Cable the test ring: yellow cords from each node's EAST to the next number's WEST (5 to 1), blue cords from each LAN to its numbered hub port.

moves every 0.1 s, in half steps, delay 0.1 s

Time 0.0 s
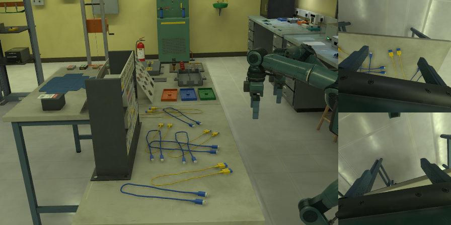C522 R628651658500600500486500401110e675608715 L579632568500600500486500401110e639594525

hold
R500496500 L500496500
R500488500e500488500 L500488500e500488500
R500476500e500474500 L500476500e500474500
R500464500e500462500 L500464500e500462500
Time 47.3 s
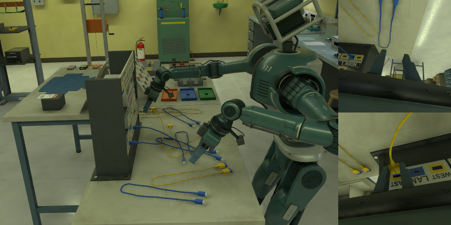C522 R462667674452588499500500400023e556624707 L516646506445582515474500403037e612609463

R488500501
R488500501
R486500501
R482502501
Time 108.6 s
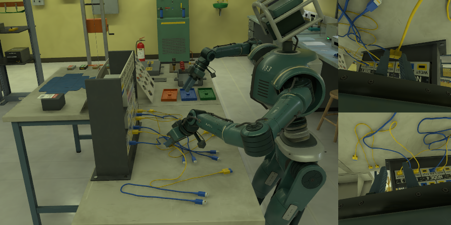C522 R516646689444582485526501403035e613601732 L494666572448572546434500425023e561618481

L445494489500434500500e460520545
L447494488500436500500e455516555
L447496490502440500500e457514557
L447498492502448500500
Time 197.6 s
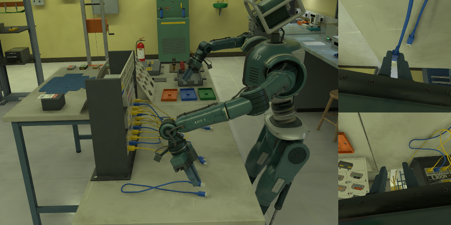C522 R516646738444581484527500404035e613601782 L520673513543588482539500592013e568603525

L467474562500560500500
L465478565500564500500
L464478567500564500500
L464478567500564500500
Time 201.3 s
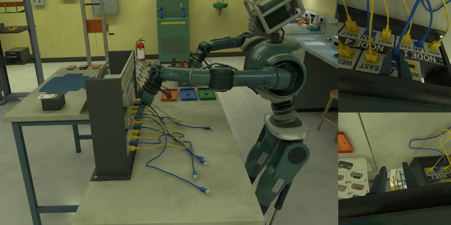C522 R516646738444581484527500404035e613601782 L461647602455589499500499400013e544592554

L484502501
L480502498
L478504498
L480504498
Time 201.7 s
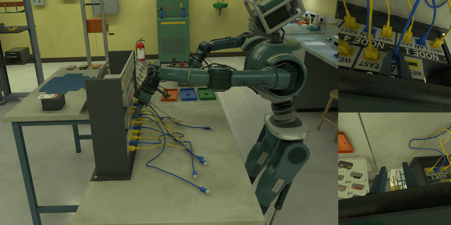C522 R516646738444581484527500404035e613601782 L459647602455589499500499400013e543593556

L480506498
L482506499500500502500
L484506499
hold
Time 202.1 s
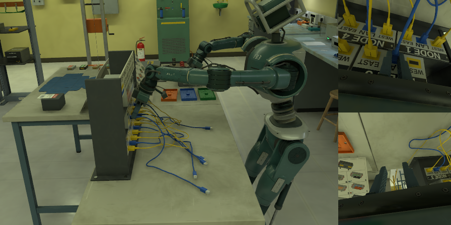C522 R517646738443581484527500404035e613601782 L457647602456590499500499400013e542593558

L490504499e500492502
L494502500
L496502500
hold
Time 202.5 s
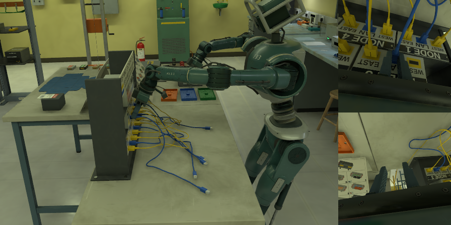C522 R516646738444581484527500404035e613601782 L457647602456590499500499400013e542592558

hold
R487498507500500502500 L498502500
R471494514498498504500 L500500500500500500512
R446488526497498508500 L502500500
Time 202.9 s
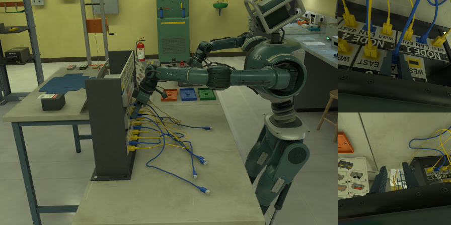C522 R515646738443581484527500404035e613601782 L457647602455589499500499400013e542592558

R425482536497496514500
R414480541495496516500 L502494500
R419480540495496516500 L506488498
R437484529497498512500 L522480500
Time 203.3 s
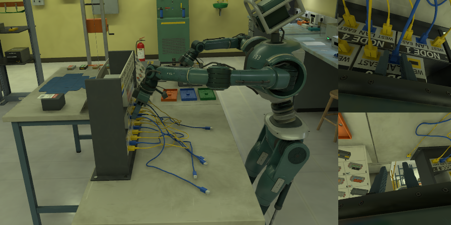C522 R501642745437575480529499404035e606603782 L458647602455589499500499400025e542592557

R460490519499500508500 L542474499
R483494509 L567474493500502502500
R496498504500500502500 L584480485
L595490468500504502500e554488424
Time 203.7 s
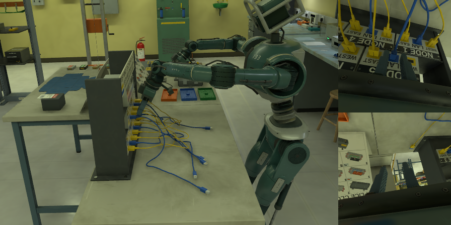C522 R491640749433571478530500405035e601605781 L466642601454589499499499400025e546589551

L596498450502508504500e569494415
L592508429502512504500
L585514415502514506500
L580516406499514508500
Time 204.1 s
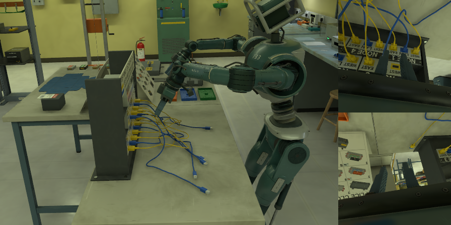C522 R491640749433571478531500405035e601604781 L486641592452588503494499400025e561588533

L580516404501514508500
L580514404502514506500
L578514406502514506500
L571512416502512506500
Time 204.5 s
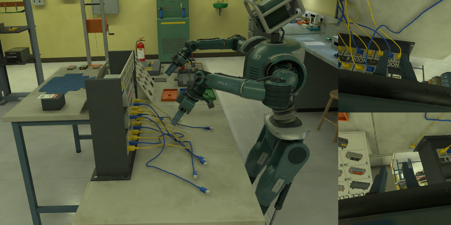C522 R491640749433571478531500405035e601604781 L503644572447584509483500401025e588597516

L560512427500510506500
L542508447500508504500
L527506468
L511502485500502500500
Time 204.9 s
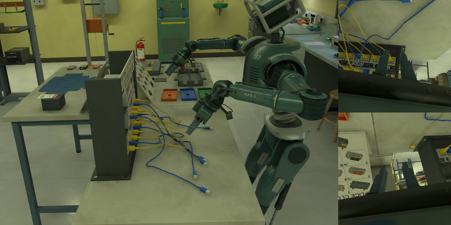C522 R491640749433571478531500405035e601604781 L516646557444582514475500403025e612604512

hold
L500500498
hold
hold
B500504503
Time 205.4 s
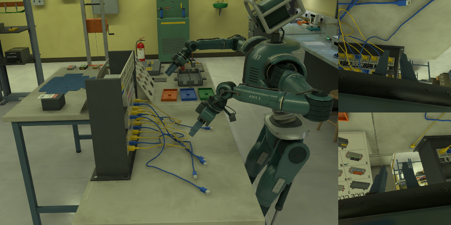C522 R491640749433571478531500405035e601604781 L518646555444582515474500403025e615605512

B501511509
B501520515
B501526519
B501530523
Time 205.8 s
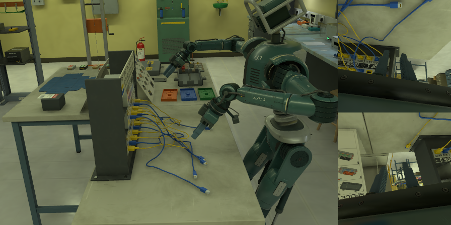C522 R488640739434571476533500406035e597604777 L521646547444582513477500403025e618605508

B502532525
B502532525
B502530522
B501525519
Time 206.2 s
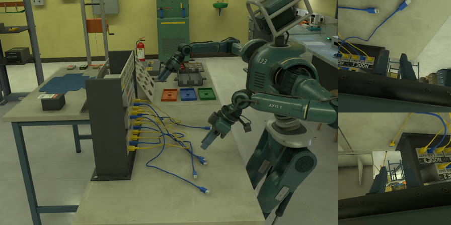C522 R481640716436571472540500408035e588604761 L528647526443582509484500401025e627605495

B501518514
B500510509
hold
hold
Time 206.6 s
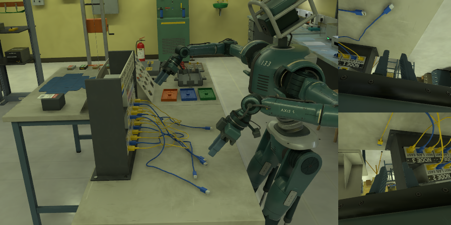C522 R479640704437571470543500410035e583604751 L532647515443582507488500401025e634605487

hold
hold
hold
hold
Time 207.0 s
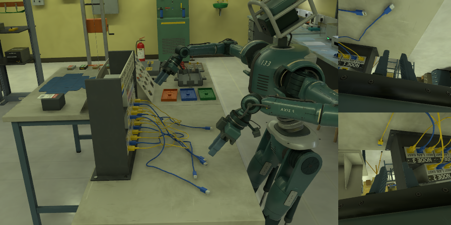C522 R479640704437571469543500410035e583604751 L532646516443582507488500401025e634605487

hold
R488500501
R472500502
R446498504
R421498506
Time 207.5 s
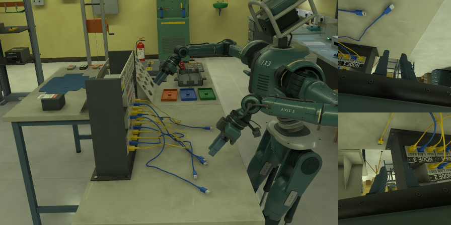C522 R477640704437571469543500410035e580605750 L532646516443582507488500401025e634605487

R397500504
R385504503
R392514501
R408532500
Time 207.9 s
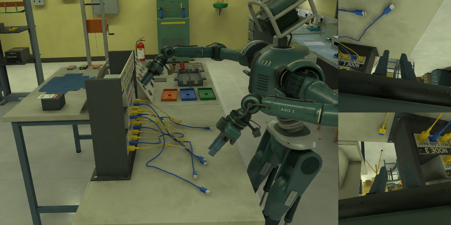C522 R456640705437571469544499410035e563609742 L532646516443582507488500401025e634605487

R436560503e449522456
R460586503e470526469
R482608503e488536481
R494618502e495544484
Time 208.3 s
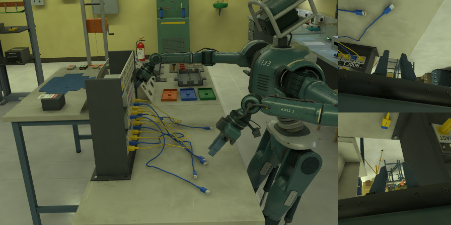C522 R441652704437571469544499410035e550614732 L532647516443582507488500401025e634605487

R500612502
R500596500
R500568500
R500542500
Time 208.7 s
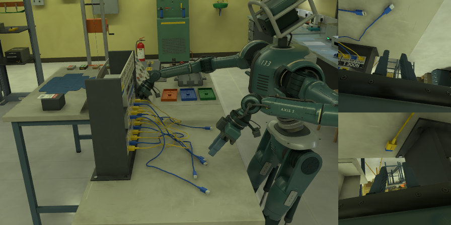C522 R440675704437571469543499410035e549623728 L532646516443582507488500401025e634605487

R500520502
R500506500
hold
hold
hold
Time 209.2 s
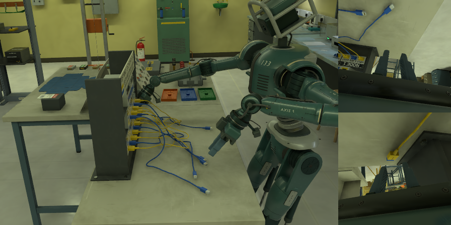C522 R440681704437571469543499410035e549626727 L532646516443582507488500401025e634605487

hold
R494506498500500502509
R488512495502498502500
R479524490
R473530488500498500500
R479534488500498500500
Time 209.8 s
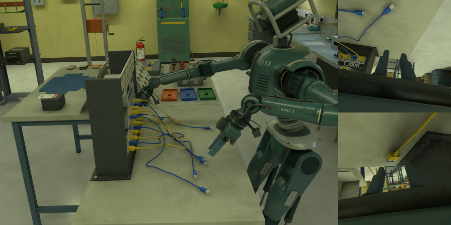C522 R438684703436571469544501410044e546628723 L532646516443582507488500401025e634605487

R487530493
R492520497
R494510500
R498504500
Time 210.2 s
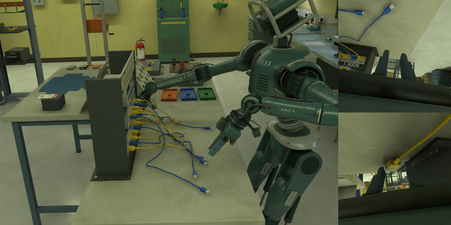C522 R435690702437571468545500411044e542631715 L532646516443582507488500401025e634605487

R500502500
R500502502500500500460
R500500502500500500460
R500500500500500500460
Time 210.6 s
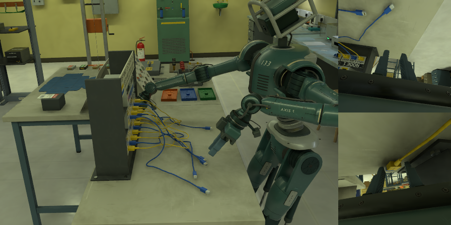C522 R434691702437571468545500411040e542631714 L532646516443582507488500401025e634605487

hold
hold
hold
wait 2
R500500500500500500510
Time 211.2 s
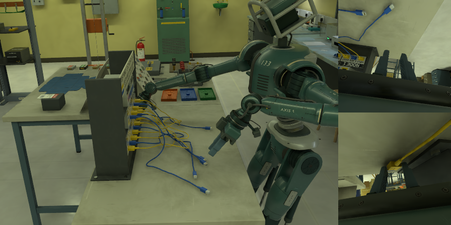C522 R434691702437571468545500411033e542631714 L532646516443582507488500401025e634605487

R500500500500500500506
hold
hold
R500496500
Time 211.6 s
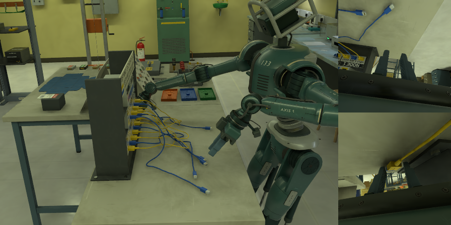C522 R434691702437571468545500411039e542631714 L532646516443582507488500401025e634605487

R500490500
R504482502
R512474505
R519468510
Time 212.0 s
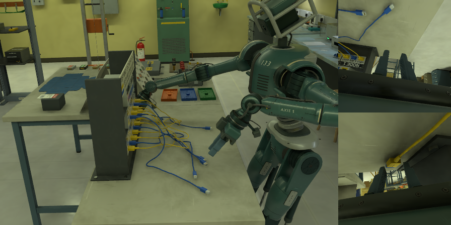C522 R435688702437571468545500411039e542631716 L532647516443582507488500401025e634605487

R523468512
R523476510e523480538
R518484505
R510490503
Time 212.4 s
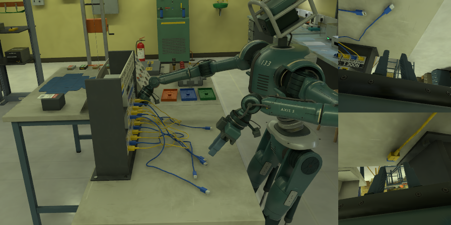C522 R439682704436571469545501411039e547627725 L532646516443582507488500401025e634605487

hold
R500500502
hold
hold
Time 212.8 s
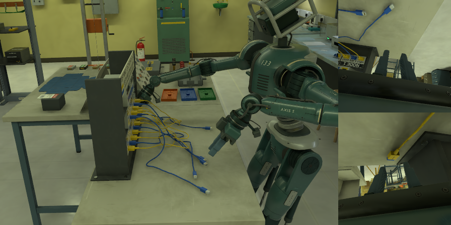C522 R440681705437571468545500411039e549626726 L532646516443582507488500401025e634605487

hold
R506498498494504498496
R512498499486508495500
R520498502479512490500
R522498500473514488500
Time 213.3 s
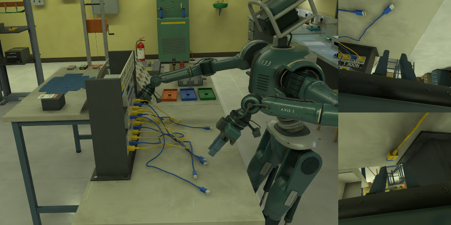C522 R442681705437570466541493409035e550626727 L532646516443582507488500401025e634605487

R520498500475514490500
R516498499482510495500
R508498499490506497500
hold
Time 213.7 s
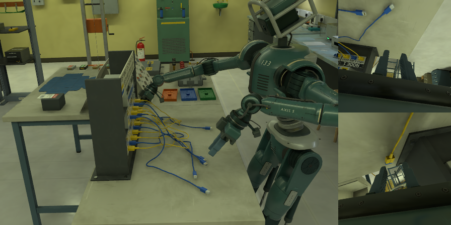C522 R446680705438569461532477408035e553626730 L532646516443582507488500401025e634605487

hold
hold
R498506498500500500483
R496514496
R493524491
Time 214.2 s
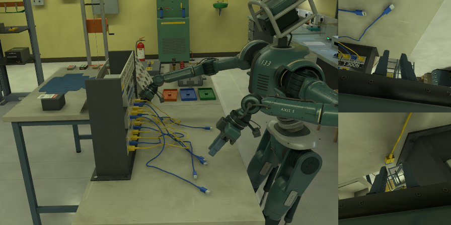C522 R446681704439568461532476408030e553627730 L532646516443582507488500401025e634605487

R491528489
R493524489
R495518494
R494514496
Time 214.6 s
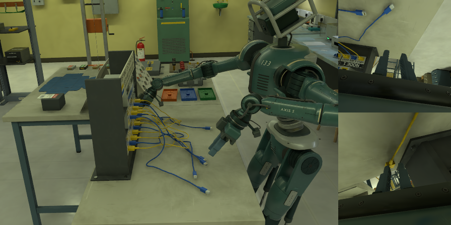C522 R444686702439569461532476408018e551629727 L532646516443582507488500401025e634605487

R496514496
R497514494
R495514494
R496510498
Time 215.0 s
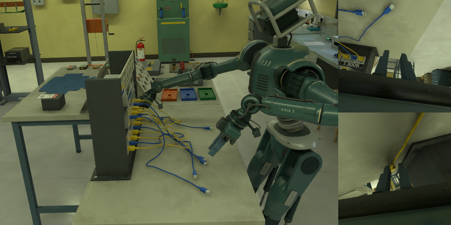C522 R443689701439568461532476408018e550631725 L532646516443582507488500401025e634605487

hold
hold
R500500500500500500482
hold
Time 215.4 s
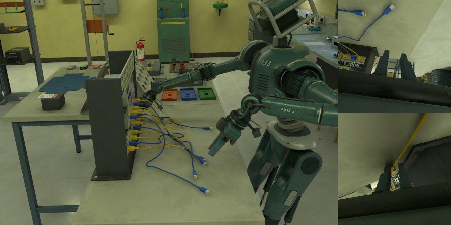C522 R443690701439568461532476408018e549632724 L532646516443582507488500401025e634605487

hold
hold
hold
hold
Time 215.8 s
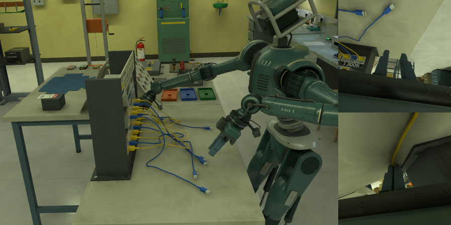C522 R443690701439568461532476408001e549632724 L532646516443582507488500401025e634605487

R500500500500500500521
hold
hold
hold
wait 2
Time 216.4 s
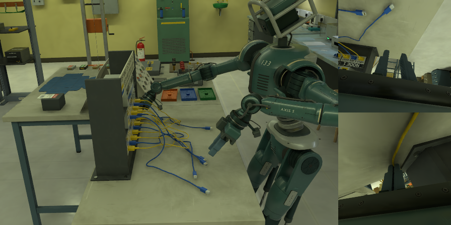C522 R443690701439568461532476408001e549632724 L532646516443582507488500401025e634605487

hold
hold
R500502500
hold
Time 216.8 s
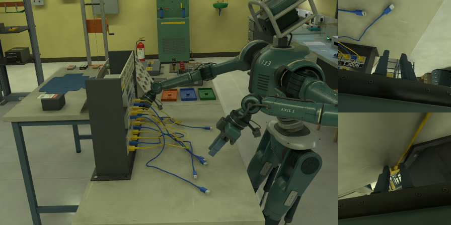C522 R443690701438568461532476408022e549632724 L532646516443582507488500401025e634605487

hold
R502498502
R504494504
R505482506
R507472509
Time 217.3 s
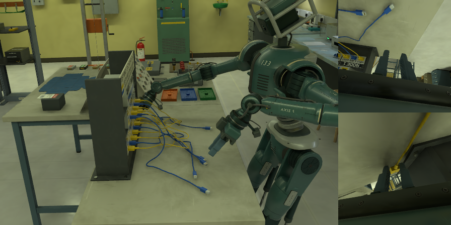C522 R443689701439568461532476408022e550632725 L532647516443582507488500401025e634605487

R509466513
R511466511
R509472511
R505482506e505484512
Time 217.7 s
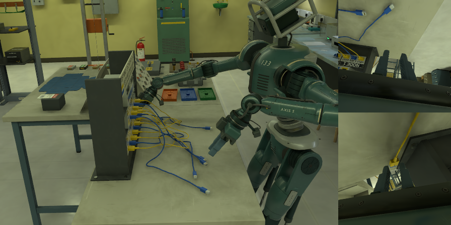C522 R445683703439569461532476408022e552628729 L532646516443582507488500401025e634605487

R502490502
hold
hold
R496506496500498500496
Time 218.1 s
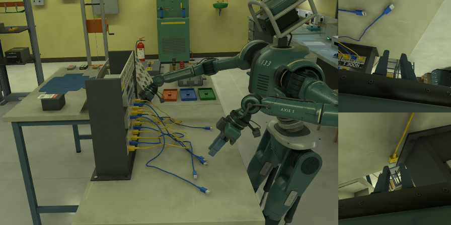C522 R446680704439569461532476408022e553626731 L532646516443582507488500401025e634605487

R493514489500496500500
R490526481500494500500
R488532477500492500500
R488534479500492498500
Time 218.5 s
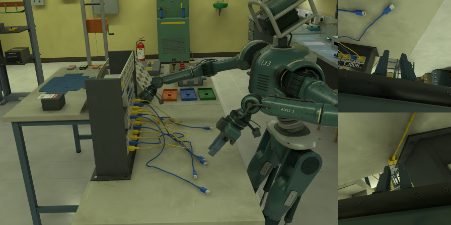C522 R445683702439568459534476409018e551628728 L532646516443582507488500401025e634605487

R489530485500494498500
R493520489
R496512496
R496504498
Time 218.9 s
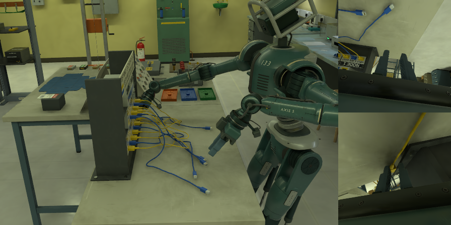C522 R442689699442569456538475411018e547632722 L532646516443582507488500401025e634605487

hold
hold
R500500502500500500482
hold
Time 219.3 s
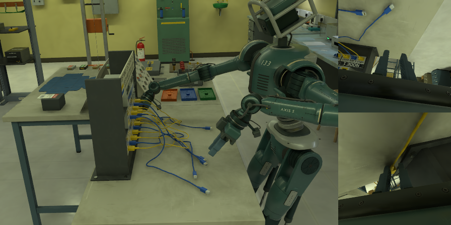C522 R442690698442569457538476411018e546632721 L532646516443582507488500401025e634605487

hold
hold
hold
hold
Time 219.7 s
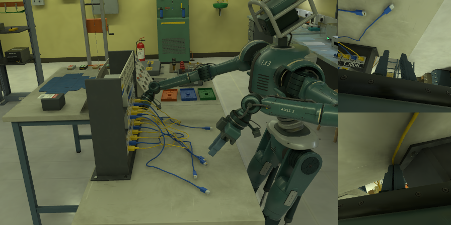C522 R442690698442569457538476411001e546632721 L532646516443582507488500401025e634605487

R503498506500504500500
R509496517500508500500
R517492534500514500500
R524490546500522500500
